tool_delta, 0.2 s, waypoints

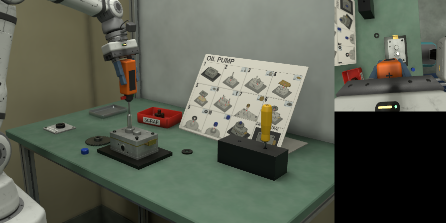R -124 260 1231, 27 93 -24, -69 1 -73, 42. Camera 491, -1 29 96, 100 2 0

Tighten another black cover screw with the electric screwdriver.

R511501487499499502490
